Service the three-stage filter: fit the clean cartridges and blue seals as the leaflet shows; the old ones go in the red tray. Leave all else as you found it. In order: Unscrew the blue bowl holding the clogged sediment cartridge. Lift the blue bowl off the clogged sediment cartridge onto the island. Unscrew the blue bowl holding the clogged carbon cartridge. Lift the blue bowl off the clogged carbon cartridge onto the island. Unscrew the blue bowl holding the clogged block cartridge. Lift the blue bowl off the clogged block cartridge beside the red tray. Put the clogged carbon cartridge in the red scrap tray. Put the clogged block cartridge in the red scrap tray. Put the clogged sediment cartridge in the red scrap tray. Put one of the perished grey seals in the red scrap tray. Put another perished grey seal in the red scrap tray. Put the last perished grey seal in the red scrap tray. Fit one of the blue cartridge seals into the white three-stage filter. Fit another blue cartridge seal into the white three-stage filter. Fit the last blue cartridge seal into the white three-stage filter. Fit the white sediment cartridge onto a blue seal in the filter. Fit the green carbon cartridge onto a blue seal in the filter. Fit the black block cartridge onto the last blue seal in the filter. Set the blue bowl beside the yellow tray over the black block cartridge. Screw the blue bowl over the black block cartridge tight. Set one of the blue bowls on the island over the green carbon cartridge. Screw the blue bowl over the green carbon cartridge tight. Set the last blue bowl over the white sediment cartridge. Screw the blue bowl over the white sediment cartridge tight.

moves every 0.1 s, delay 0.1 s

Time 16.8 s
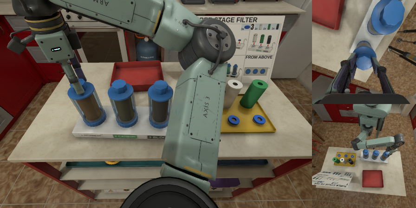C549 R444566329500600500544500410040e527540326 E513548

R500500500500449500500e501499499
R500500500500447500500e501499499
R500500500500446500500e500502501
R500500500500447500500e501500500
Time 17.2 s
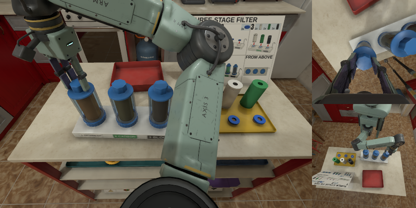C549 R444566329500600500596500472040e527540326 E513548

R500500500500446500500e501500500
R501500499500446500500e500502501
R501500499500447500500e501501500
R501500500500447500500e500505502
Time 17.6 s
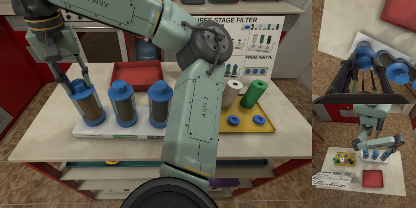C549 R444566329500600500592500540040e527541326 E513548

R501500500500451500500
R501500500500458500500e498508504
R501500500500472500500e503495497
R501500500500487500500
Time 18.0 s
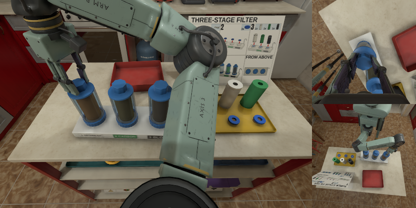C549 R444566329500600500540500591040e525543328 E513548

hold
hold
R501500500500500500510
hold
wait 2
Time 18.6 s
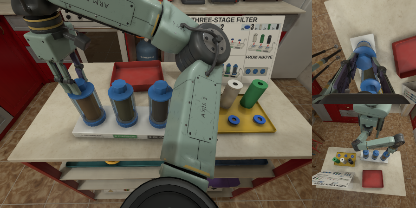C549 R444566329500600500523500597040e526542327 E513548

hold
R501500500
hold
hold
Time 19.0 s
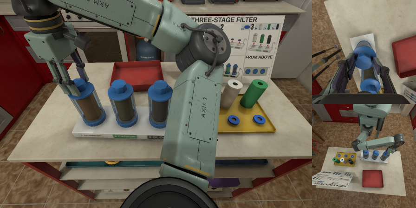C549 R444566329500600500523500597051e526542327 E513548

hold
R499500500
R498500500500504500500
R499500500500522500500
R500500500500541500500
R500499500500551500500
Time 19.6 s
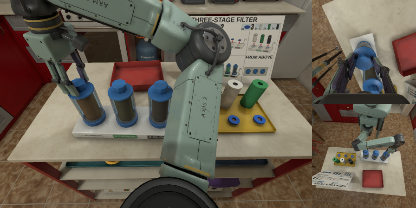C549 R443566329500600500536500593050e527540326 E513548

R500499500500554500500e508474483
R500500500500554500500e505485490
R500500500500553501500e501499499
R500500500500553501500e501500499
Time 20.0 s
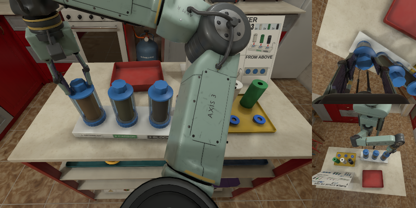C549 R443566329501600501586499551050e529532321 E513548

R500500500500553500500e500500500
R500500500499553500500e499502502
R500500500499552500500e501499499
R500500500500553500500e501500499
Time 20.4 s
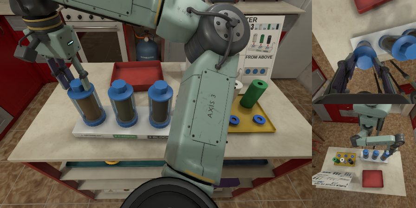C549 R443566329500600500597500474050e529532321 E513548

R500500500500554500500e500503502
R500500500500554500500e501500500
R500500500500553500500e501500500
R500500499500554500500e500502501
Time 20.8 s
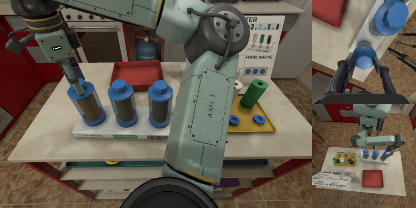C549 R443566329500600500542500409050e529532321 E513548

R500500500500553500500e501499499
R500500500500553500500e500499500
R500500500500554500500e500503502
R500500500500554500500e500499499
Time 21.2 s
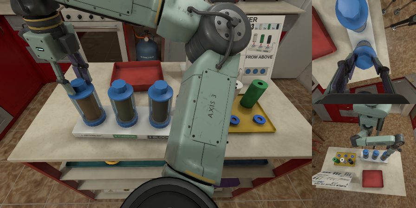C549 R443566329500600500465500406050e529532321 E513548

R500500500500553500500e500499499
R500500500500553500500e500502501
R500500500500553500500e500500500
R500500500500554500500e500500500
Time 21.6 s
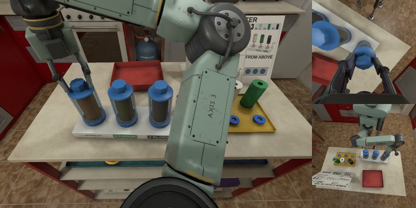C549 R443566329500600500409500459050e529532321 E513548

R500500500500552500500e500502501
R500500500500552500500e501499499
R500500501500553500500e500499500
R500500500500553500500e501497498
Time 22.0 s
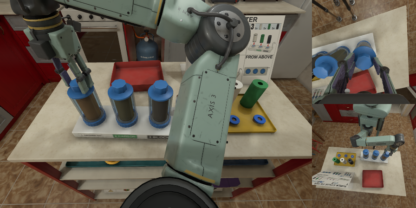C549 R443566329500600500404500527050e529532321 E513548

R500500500500550500500e500499499
R500500500500531500500
hold
R500500500500502500500
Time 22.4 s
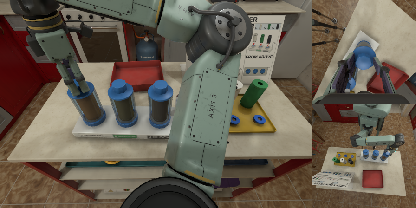C549 R443566329500600500446500584050e529531320 E513548

hold
hold
R500500500500500500480
hold
hold
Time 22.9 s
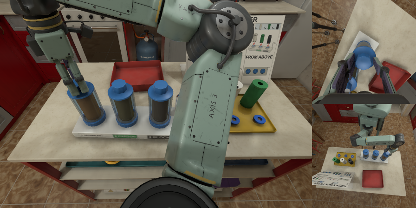C549 R443566329500600500450500587050e530531320 E513548

hold
hold
hold
hold
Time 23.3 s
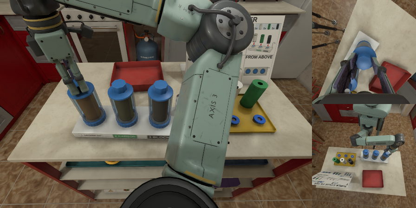C549 R443566329500600500450500587041e530531320 E513548

hold
R500500500500497500500
R500500500500486500500e498510507
R500500500500472500500
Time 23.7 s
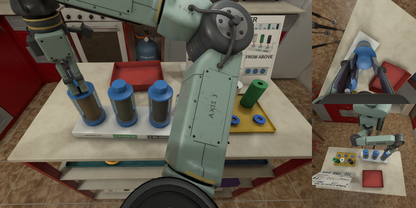C549 R443566329500600500450500587040e530531320 E513548

R500500500500458500500
R500500500500449500500
R500500501500445500500e495514509
R499500501500444500500e497508505
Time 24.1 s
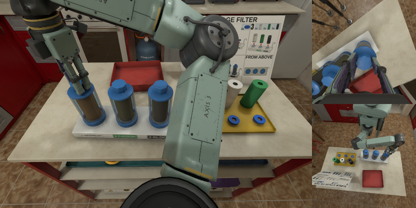C549 R444566328500600500410500545040e527539325 E513548

R499500501500444500500e498503502
R499500501500443500500e500497498
R499500501500444500500e500499499
R499500501500444500500e499501501
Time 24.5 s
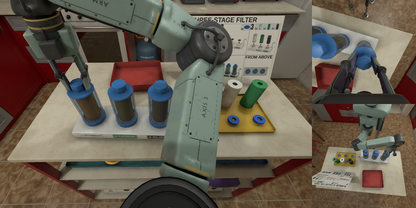C549 R444566328500600500407500464040e527540326 E513548

R499500501500443500500e499500501
R499500501500445500500e499499500
R499500501500445500500e499499499
R499500500500443500500e499498499
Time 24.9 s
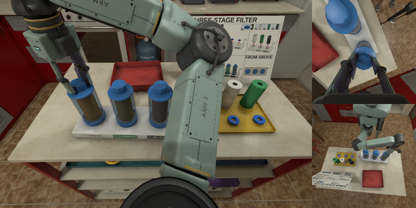C549 R444566329500600500463500407040e526541326 E513548

R499500500500445500500e499498500
R499500500500444500500e500499500
R499500500500444500500e500499499
R499500500500443500500e500499499
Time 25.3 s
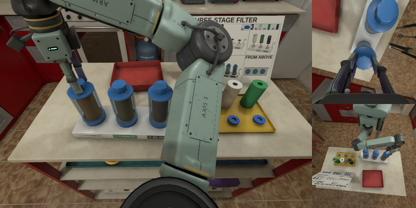C549 R444566329500600500544500410040e526541326 E513548

R499500500500443500500e500498499
R499500500500444500500e500499500
R499500500500443500500e499503502
R499500500500444500500e500500500
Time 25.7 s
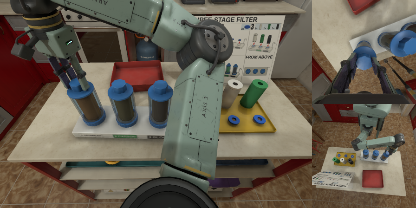C549 R444566329500600500596500473040e526540326 E513548

R499500500500445500500e502497498
R499500499500445500500e500501500
R499500500500444500500e500501500
R499500500500444500500e498506503
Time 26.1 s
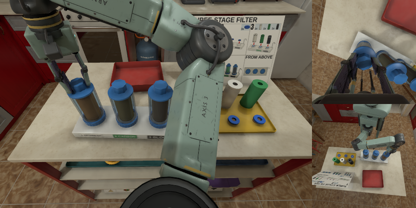C549 R444565329500600500590500543040e526540326 E513548

R500500500500454501500
R500500500500464500500
R500500500500479500500
hold
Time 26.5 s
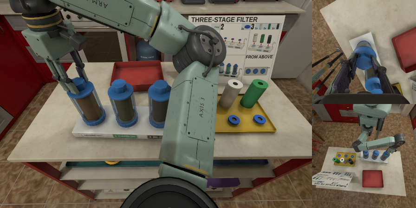C549 R444565329500600500532500595040e524544328 E513548

hold
hold
R500500500500500500510
hold
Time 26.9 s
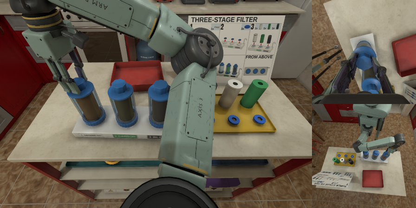C549 R444565329500600500525500597040e524545329 E513548

hold
hold
R500500500500512500500
R500500500500532500500
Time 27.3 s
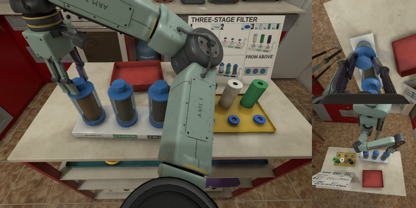C549 R444565329500600500525500597050e524545329 E513548

R500500500500547500500e510478488
R500500500500552500500
R500500500500552501500
R500500500500553501500
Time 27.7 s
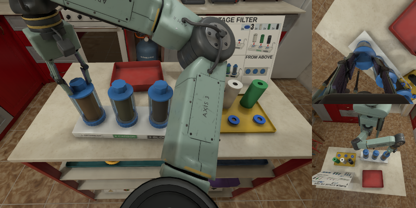C549 R443565329501600500576499565050e527537324 E513548

R500500500500552500500e504488492
R500499500500552500500e501495497
R500500500500552500500e501499499
R500500500500553500500e500502501
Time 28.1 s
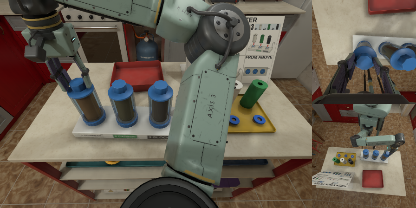C549 R443566329500600500600500494050e529532321 E513548

R500500500500552501500e500501500
R500500500500552501500e501500499
R500500500500553500500e500502501
R500500500499553500500e499500501
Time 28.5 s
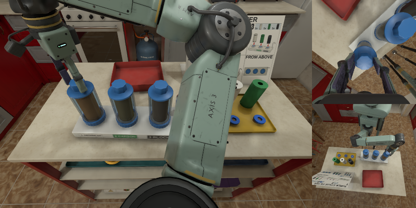C549 R443565329500600500573500432050e529531320 E513548

R500500500500553500500e500499500
R500500500500553500500e500501501
R500500500500553500500e500501500
R500500500500553500500e501500499
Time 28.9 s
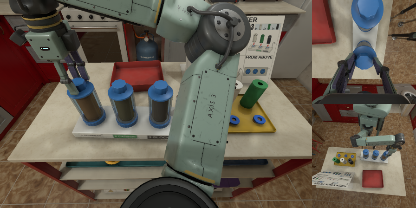C549 R443565329500600500504500400050e529532321 E513548

R500500500500554500500e500502501
R500500500500552500500e500501501
R500500500500552500500e501499500
R500500500500552500500e500501501
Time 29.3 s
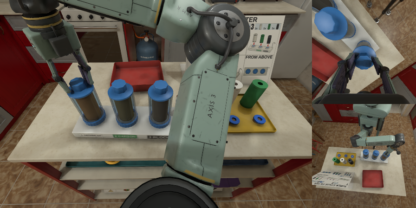C549 R443565329500600500432500427050e529532321 E513548

R500500500500553500500e500500500
R500500500500553500500e501498498
R500500500500553500500e501499499
R500500500500552500500e500501501
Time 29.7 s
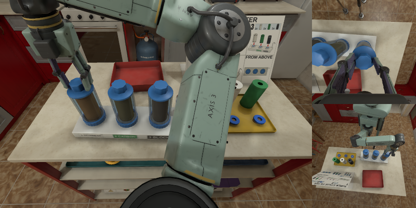C549 R443565329500600500400500505050e529532320 E513548

R500500500500552500500e500499499
R500500500500553500500e500500500
R500500500500541500500e500501500
R500500500500519500500
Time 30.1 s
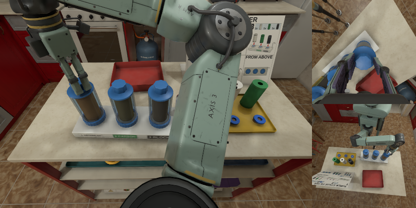C549 R443565329500600500433500574050e529531320 E513548

hold
hold
hold
R500500500500500500480
hold
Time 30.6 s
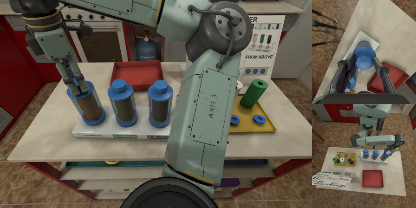C549 R443565329500600500447500585050e529531320 E513548

hold
hold
hold
hold
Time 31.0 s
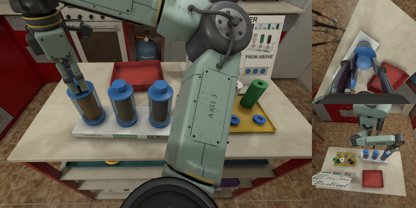C549 R443565329500600500447500585041e529531320 E513548

hold
hold
R500500500500493500500
R500500500500479500500
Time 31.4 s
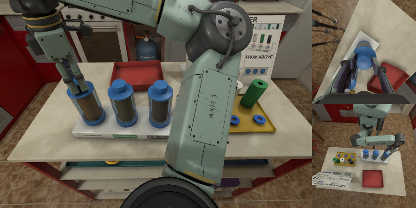C549 R443565329500600500447500585040e529531320 E513548

R500500500500464500500
R500500500500453500500e492524516
R499500500500446500500e492521514
R499500501500445500500e496511507
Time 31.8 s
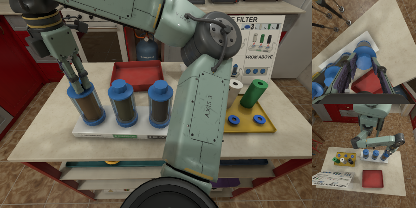C549 R444565328500600500419500559040e527538324 E513548

R500500501500445500500e499502501
R500500501500445500500e500498499
R499500501500445500500e500500500
R499500501500445500500e499498499
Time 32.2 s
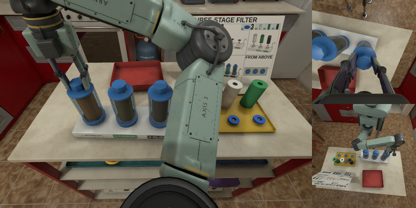C549 R444565328500600500404500471040e526540326 E513548

R499500501500445500500e500497498
R499500501500445500500e499499500
R499500501500444500500e499499500
R499500501500444500500e498502502
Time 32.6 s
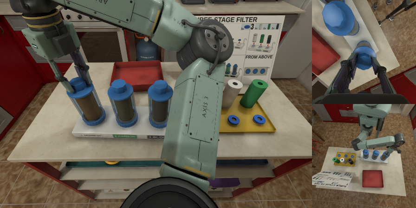C549 R444565329500600500456500410040e526540326 E513548

R499500500500445500500e499500500
R499500500500444500500e501496498
R499500500500445500500e499500500
R499500500500444500500e499500500
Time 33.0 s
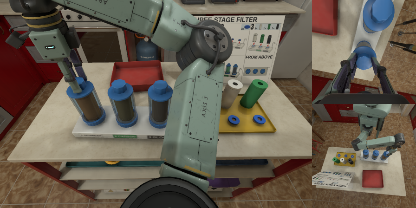C549 R444565328500600500537500407040e526540326 E513548

R499500500500444500500e501496498
R499500500500443500500e500499500
R499500500500445500500e500500500
R499500500500444500500e499501500
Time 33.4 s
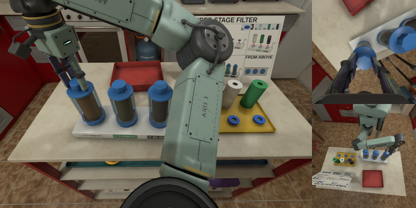C549 R444565329500600500593500464040e526540326 E513548

R499500500500443500500e500501500
R499500500500445500500e501498499
R499500500500445500500e501499500
R499500500500445500500e499502501
